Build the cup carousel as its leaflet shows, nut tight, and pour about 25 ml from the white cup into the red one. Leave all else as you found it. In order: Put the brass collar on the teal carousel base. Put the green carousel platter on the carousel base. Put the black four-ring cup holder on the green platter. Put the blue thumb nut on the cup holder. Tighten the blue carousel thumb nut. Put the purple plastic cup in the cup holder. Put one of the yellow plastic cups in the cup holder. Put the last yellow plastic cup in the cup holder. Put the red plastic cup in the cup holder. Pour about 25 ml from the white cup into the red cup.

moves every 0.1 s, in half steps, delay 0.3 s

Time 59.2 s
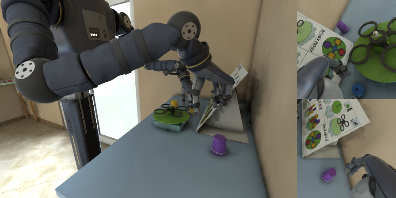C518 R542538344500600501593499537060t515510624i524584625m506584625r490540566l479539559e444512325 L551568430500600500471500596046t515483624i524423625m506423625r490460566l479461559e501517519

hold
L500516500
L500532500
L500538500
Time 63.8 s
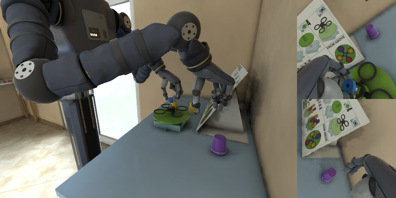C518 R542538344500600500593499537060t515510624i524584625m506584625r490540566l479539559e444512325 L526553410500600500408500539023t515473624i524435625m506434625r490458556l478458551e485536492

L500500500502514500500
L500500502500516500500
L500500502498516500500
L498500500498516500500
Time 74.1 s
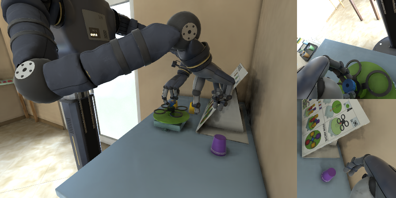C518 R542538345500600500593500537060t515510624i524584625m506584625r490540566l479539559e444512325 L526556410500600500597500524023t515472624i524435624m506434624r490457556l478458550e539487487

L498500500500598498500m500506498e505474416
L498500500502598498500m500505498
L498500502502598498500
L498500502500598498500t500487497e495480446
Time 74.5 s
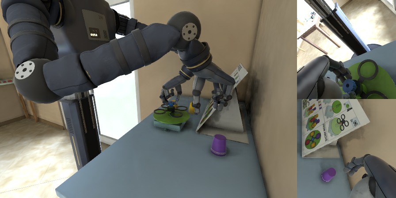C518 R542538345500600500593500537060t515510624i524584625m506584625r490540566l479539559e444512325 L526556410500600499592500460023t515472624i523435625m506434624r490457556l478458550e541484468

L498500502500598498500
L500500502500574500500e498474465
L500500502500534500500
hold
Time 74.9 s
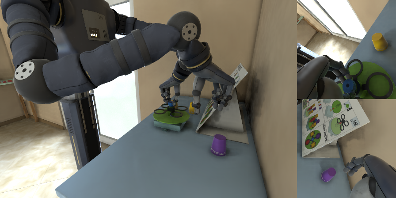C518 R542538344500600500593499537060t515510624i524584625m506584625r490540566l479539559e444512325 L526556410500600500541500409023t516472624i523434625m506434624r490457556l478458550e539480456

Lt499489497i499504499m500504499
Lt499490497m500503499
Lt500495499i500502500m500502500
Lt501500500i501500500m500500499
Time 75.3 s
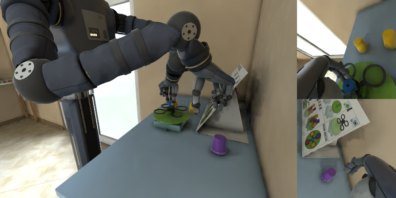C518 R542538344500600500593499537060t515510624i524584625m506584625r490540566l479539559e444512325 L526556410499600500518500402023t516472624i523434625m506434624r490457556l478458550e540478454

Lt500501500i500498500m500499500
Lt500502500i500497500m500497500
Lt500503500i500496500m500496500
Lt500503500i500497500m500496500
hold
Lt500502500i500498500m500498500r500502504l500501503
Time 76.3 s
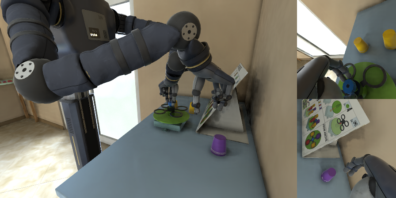C518 R542538345500600500593499537060t515510624i524584625m506584625r490540566l479539559e444512325 L526556410500600500518500402034t516478624i524429625m506429625r490458558l478459552e540478454

L500500500500410500500r500500502l500500502e506514538
L500500500500402500500r500500502
L500498500500402500500r500500502
L500500502500402500500l501500502e506510570
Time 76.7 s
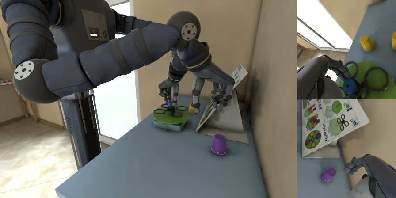C518 R542538344500600501593499537060t515510624i524584625m506584625r490540566l479539559e444512325 L526556410500600500548500412037t515479624i524427625m506428625r490459563l478460556e540480459

L500500502498402500500r500501501
L500500500498404500500
L500500500498404500500r500501501l500501501e497502587
L500500502498402500500
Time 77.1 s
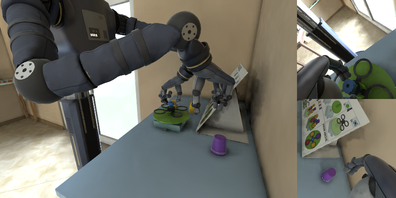C518 R542538344500600501593499537060t515510624i524584625m506584625r490540566l479539559e444512325 L526556410500600501595500469037t515479624i524427625m506427625r490459565l479460559e541483474

L498498502498402500500
L498498500498402500500e485490583
L498498500498410500500
L500500500498420500500
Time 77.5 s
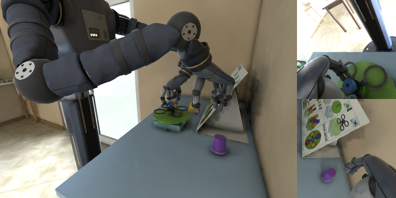C518 R542538344500600501593499537060t515510624i524584625m506584625r490540566l479539559e444512325 L526556410500600501591499542037t515479624i524427625m506427625r490460566l478461560e539483493

L498500500498426500500
L496500499498428500500e481510541
L496498499500430500500e468542541
L496500501500426500500e455570537
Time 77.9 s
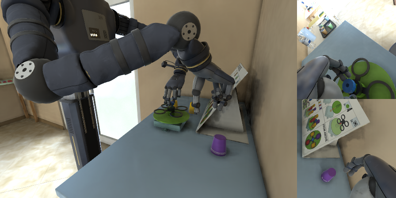C518 R542538345500600501593499537060t515510624i524584625m506584625r490540566l479539559e444512325 L526556410500600501540499592037t515479624i524427625m506427625r490460566l478461560e536480505

L500500500500418500500e448582527
L502500500500412500500
L502500500500406498500
L502500498500402498500
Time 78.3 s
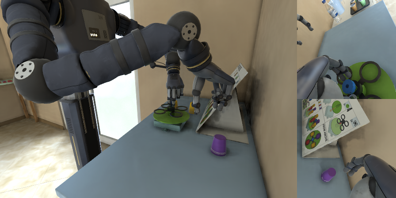C518 R542538345500600501593499537060t515510624i524584625m506584625r490540566l479539559e444512325 L525556410499600501492499600037t515479624i524427625m506427625r490460566l478461560e528493513

L500500498500400498500
L498500498502408498500e472572430
L498500500502442498500
hold
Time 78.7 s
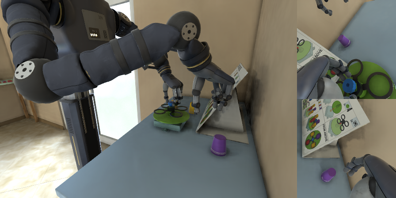C518 R542538345500600500593499537060t515510624i524584625m506584625r490540566l479539559e444512325 L526556410499600499429500570037t515479624i524427625m506427625r490460566l478461560e520509507

hold
Lt500496500i500503500m500503500
Lt500495500
Li500504500m500504500
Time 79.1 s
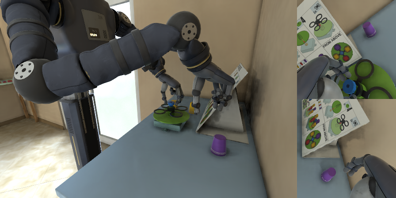C518 R542538344500600500593499537060t515510624i524584625m506584625r490540566l479539559e444512325 L526556410500600500409500541037t515479624i524427625m506427625r490460566l478461560e518515501

Lt500496500i500503500m500504500
Lt500497500i500503500
Lt500499499i500499500m500499500
Lt501491497i499503499m500502499r500500498l501499498
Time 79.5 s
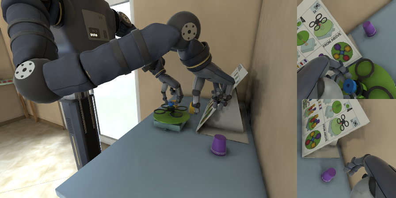C518 R542538344500600500593499537060t515510624i524584625m506584625r490540566l479539559e444512325 L526556410500600500409500542029t515475624i524431625m506431625r490460566l478461560e518515500

Lt501482495i499507498m500507498r500500497
L500500500500506500500t502477493i499510498m499510497l501500497
L500500498500540500500t502476492i499510497m499510496r500500497l501500497
L502502498500578500500i499511497m499510496r500500497
L502502500500596502500t502478493m500509497r500500497l500500498
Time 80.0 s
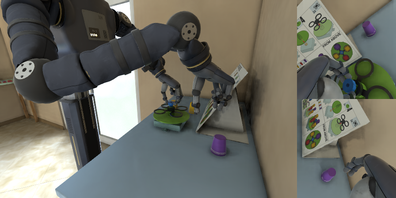C518 R542538345500600500593499537060t515510624i524584625m506584625r490540566l479539559e444512325 L526556410500600500409500542023t515472623i523433624m506433624r490460564l479460558e518514501

L500500500500598502500t502480494i499509498m500508498r500500497l500500498e535422545
L498502500498594502500t502481494i499508498m500507498l500500498
L498502500498588502500t502484495i499507498m500506498r500499497l500499498e538430505
L498502498500582502500t501486496m501505498l500499498e547424484
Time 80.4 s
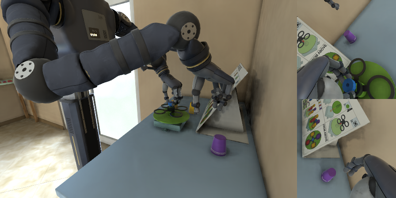C518 R542538345500600500593499537060t515510624i524584625m506584625r490540566l479539559e444512325 L526556410500600501447499585022t515471624i524434625m506434624r490460561l479461555e524500512

L498502498500576502500t501487497i499506499m501504499r500499498l500499498e550420468
L498502500500570502500t501487497r500499498
L500502500500570502500i500505499l500499499
L498502500500574502500t501488497r500499499
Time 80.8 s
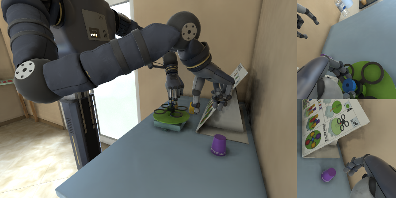C518 R542538345500600500593499537060t515510624i524584625m506584625r490540566l479539559e444512325 L526556410500600501509499600023t515472624i523434625m506434624r490459558l478460552e534484509

L498502500500580500500t500489497i500505499m500503499r500498499
L498502500500590500500t500490497
L496502499502598502500i499504499e516510422
L496502499502600500500i499505499
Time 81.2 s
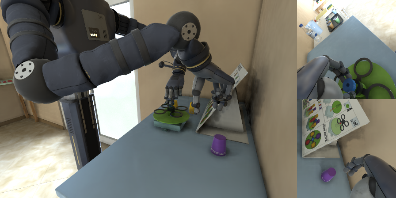C518 R542538345500600500593499537060t515510624i524584625m506584625r490540566l479539559e444512325 L526556410501600500566500575023t515472624i524433625m506434625r490458556l478459551e537483500

L496502501502600500500t501488497m500504499e512500409
L498502502502598500500t501487497i499506499m500505499
L498502502502598500500t501486496
L498502502502600498500e500482417
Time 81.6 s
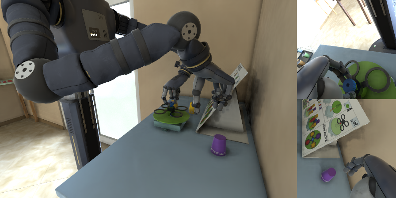C518 R542538344500600500593500537060t515510624i524584625m506584625r490540566l479539559e444512325 L526556410500600499599500511023t515472624i523433625m506434624r490457556l478459551e541484483

L498502502502600498500t500488497m500504498
L498502502502600498500i500505498e494482430
L500502502502598500500t500489498m500503499
L500502502500598500500t500489497i500504499
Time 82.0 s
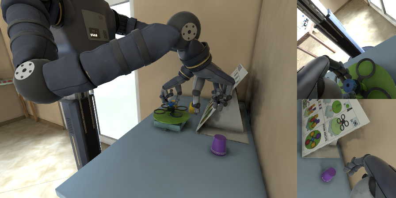C518 R542538344500600500593499537060t515510624i524584625m506584625r490540566l479539559e444512325 L526556410500600499581500441023t516472624i523433625m506434625r490457556l478459551e541481465

L500500502500582498500t500487497i499505499e496482467
L500500502500544498500
hold
L500502502502502500500t500490497i500504499
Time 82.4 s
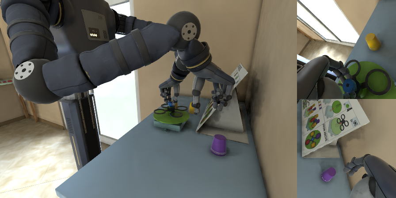C518 R542538344500600500593499537060t515510624i524584625m506584625r490540566l479539559e444512325 L526556410500600500524500403023t515472624i524433625m507434625r490457556l478459551e540478455

Lt500489497
hold
Lt500493498i500503499m500502499
Lt500499500i500501500m500501500
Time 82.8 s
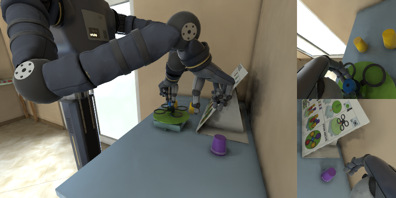C518 R542538344500600500593499537060t515510624i524584625m506584625r490540566l479539559e444512325 L526556410500600500517500401023t515472624i523433625m507434625r490457556l478459551e539477454

Lt500501500i500499500m500499500
Lt500502500i500497500m500497500
Lt500503500i500496500m500496500
Lt500503500i500496500m500495500
Lm500497500
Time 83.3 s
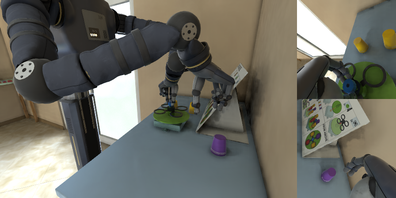C518 R542538345500600500593499537060t515510624i524584625m506584625r490540566l479539559e444512325 L526556410500600501517501402027t515475624i524432625m507433625r490457556l478459551e539477454

L500498500t500502500m500498500r500501502l500501502
L500498500498484500500t500502500i500499500m500499500r500502506l500501503
L500498500498446500500r500501505l501503504
L500500500500414500500r500501503l501501505
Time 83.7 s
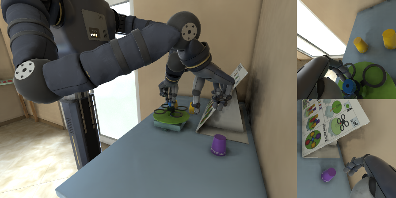C518 R542538345500600500593499537060t515510624i524584625m506584625r490540566l479539559e444512325 L526556410500600501518501402034t515477624i524428625m507429625r490457556l478459551e539477454

L502500500500404500500r500502504e506514546
L502500502500404500500m500499500l500500503
L500500500500402500500
L498500500498402502500r500500502l500500502e505508576
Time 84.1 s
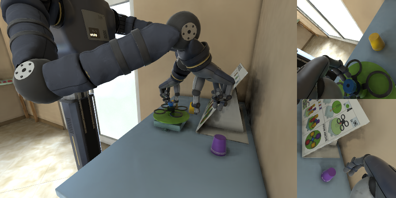C518 R542538344500600500593499537060t515510624i524584625m506584625r490540566l479539559e444512325 L526556410500600500567500425036t515479624i524428625m507428625r490459562l479461557e540480461

L500498502498402500500
L500498502500402500500
L500500500498404500500r500499501e495500588
L500500500498404500500
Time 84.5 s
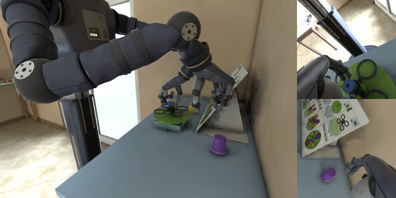C518 R542538344500600501593499537060t515510624i524584625m506584625r490540566l479539559e444512325 L526556410500600501600500491036t515479624i524428625m507427625r490461565l478461559e541482477

L500500500498402500500
L498500500498406500500e484488578
L498498502498416500500
L498498500498426500500
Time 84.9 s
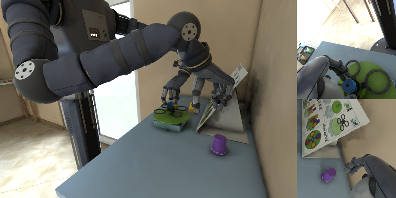C518 R542538345500600501593499537060t515510624i524584625m506584625r490540566l479539559e444512325 L526556410500600501579499561036t515479624i524428625m507427625r491460566l478461560e539482495

L496500499498430500500e487496538
L496500499500430500500e475528540
L496500499500430500500e461562540
L498500500500424500500e449582534
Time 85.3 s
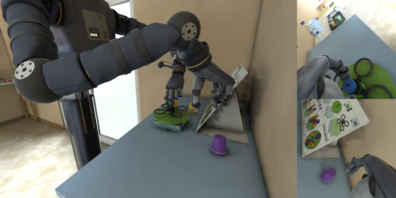C518 R542538344500600501593499537060t515510624i524584625m506584625r490540566l479539559e444512325 L526556410500600500525500597036t515479624i524428625m507427625r491460566l478461560e536480506

L502500502500414498500
L502500500500408498500
L502500498500404498500
L500500498500402498500
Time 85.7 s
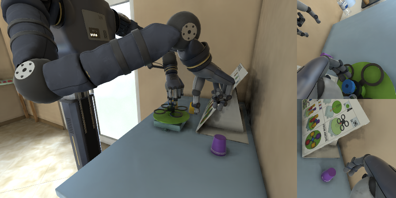C518 R542538345500600500593499537060t515510624i524584625m506584625r490540566l479539559e444512325 L526556410499600500466499594036t515479624i524428625m507427625r491460566l478461560e527495513

L500500498500400498500
L498500500502426500500
L498500500502466500500
hold
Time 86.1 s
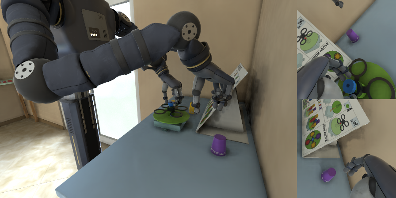C518 R542538345500600500593499537060t515510624i524584625m506584625r490540566l479539559e444512325 L526556410499600499413500549036t515479624i524428625m507427625r491460566l478461560e519511504

L500502502
Lt500496500i500504500m500504500
hold
Lt500496500m500504500
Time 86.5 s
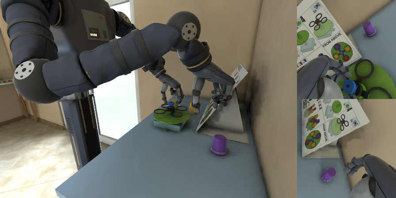C518 R542538345500600500593499537060t515510624i524584625m506584625r490540566l479539559e444512325 L526556410500600499409500541036t515479624i524428625m507427625r491460566l478461560e518514501

Lt500496500i500504500m500504500
Lm500504500
Lt500493499i499503500r500500499l500500499
Lt501484495i499506498m499506497r500500497l500500497
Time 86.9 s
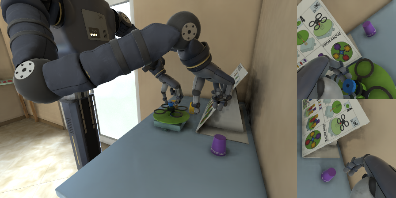C518 R542538344500600500593499537060t515510624i524584625m506584625r490540566l479539559e444512325 L526556410500600500409500541027t515474624i524432625m507432625r491460566l478461560e518514501

Lt502478493i498509497m499508496l501500497
L500500500500526500500t502482494m499507497r500500497e515476521
L502500500500566500500t502484495i499509498m500508498r499500497l501499498
L502500500500592500500m500507498l501500498
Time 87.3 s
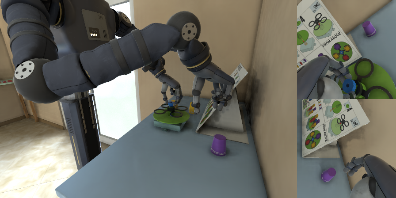C518 R542538344500600500593499537060t515510624i524584625m506584625r490540566l479539559e444512325 L526556410500600500410500544022t515471624i523434625m506434624r491460563l479461557e518514501

L500500500500598500500r500500497l500500498
L498500500498594502500t500485496i499508498m500506498r500500497l500500498
L498500500498588502500t499486496m500505498l500500498e534432512
L498500500500582502500t499488497i499507499r500499497l500499498
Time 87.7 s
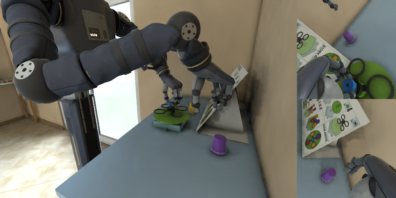C518 R542538345500600500593499537060t515510624i524584625m506584625r490540566l479539559e444512325 L526556410500600501449499586022t516471624i524434625m506435624r490460561l479460555e524501511

L500500500500578502500i499506499m501505499l500499498e536444480
L500500500500574502500t500489498m501505499
L500500500498574500500t500490497m500504499r500499499l500499499
L498502500498578500500t500491498i499505499l500499499
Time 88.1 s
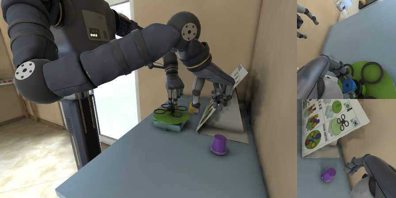C518 R542538345500600500593499537060t515510624i524584625m506584625r490540566l479539559e444512325 L526556410500600501510499600022t515472624i524434625m506434624r490459557l478459552e531488511

L498502500500584502500t500492498i500504499m500503499r499499499
L498500500502590502500t500493499r499499499
L498502500500596500500r499498499
L498502500500598500500i499503499m500502499
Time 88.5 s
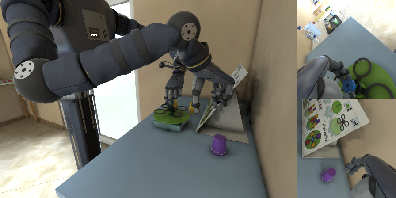C518 R542538345500600500593499537060t515510624i524584625m506584625r490540566l479539559e444512325 L526556410500600500563500577023t515472624i523434625m506434625r490458556l478458551e536486502

L498500500500600500500t500493498r500499500e516496407
L498502500502600500500t499494498
L498502500502598498500m500501500r500501501l501500501
L498500500500598498500t500493498m500502500e505480416
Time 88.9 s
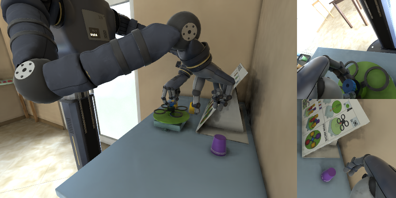C518 R542538345500600500593499537060t515510624i524584625m506584625r490540566l479539559e444512325 L526556410500600499599500515023t515473624i523434625m506434625r490457556l478458551e539487484

L498500500500598500500t500489498i500504499m500503500
L498500500500598498500t500487497i500505499m500504499r500499499
L498500502500600498500l500500499e494484440
L498502502500600498500t499488497
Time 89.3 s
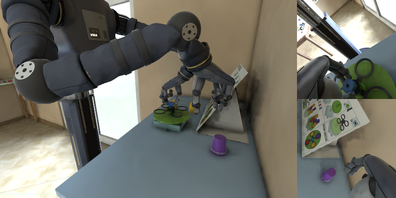C518 R542538344500600500593499537060t515510624i524584625m506584625r490540566l479539559e444512325 L526556410499600499583500444023t515473624i523434625m506435625r490458557l478458552e540484467

L498502500500590498500t499490498e498464451
L500500502500554498500t499491498i499504499m500503499
L500500502t499492498m500502499
Lt499493498
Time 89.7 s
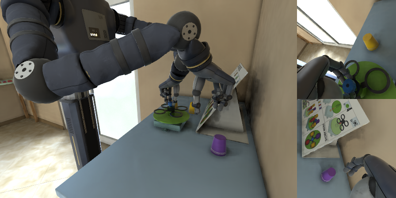C518 R542538344500600500593499537060t515510624i524584625m506584625r490540566l479539559e444512325 L526557410499600500525500403023t515472624i524434625m506435625r490457556l478458551e539479455

Li499503499r500500501l500500501
Lt499495499i500502500m500501500
Lt500498500i500501500r500501500l501500500
Lt500501500i500499500m500499500r500500499l500500499
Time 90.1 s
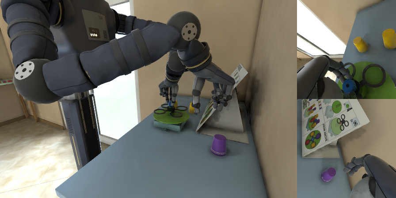C518 R542538345500600500593499537060t515510624i524584625m506584625r490540566l479539559e444512325 L526556410500600500518500402023t515473624i524434625m506435625r490457556l478458551e540478454

Lt500502500i500498500m500498500
Lt500503500i500496500m500496500
Lt500504500i500495500m500495500l500500501
Lt500504500i500495500m500495500r500503503l501502503
Li500497500r500502506l501502506
Lr500501505l501501503
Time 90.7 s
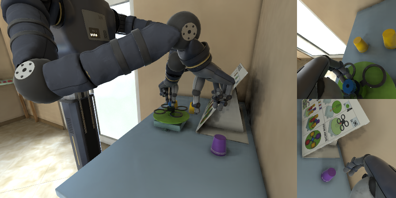C518 R542538345500600500593499537060t515510624i524584625m506584625r490540566l479539559e444512325 L526557410500600500518500402031t515477624i524430625m506431625r490457556l477458551e540478454

Lr500500503l501502503
L500500500500492500500r500500502l501501503
L500500500500454500500r500500502l501501503e502504511
L500500500500418500500r500500502
